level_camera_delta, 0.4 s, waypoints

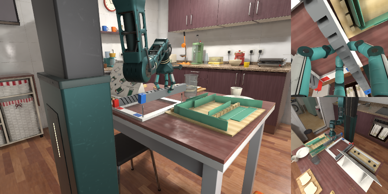R 104 201 877, 3 100 -5, -28 -4 -96, 24, tips 0 -16 149, 23 13 152, -17 10 151. Base. Camera 322, -1 26 97, 100 2 0

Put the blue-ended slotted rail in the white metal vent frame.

R498506500494497495486t500509495i468485480m528491482 B500500501
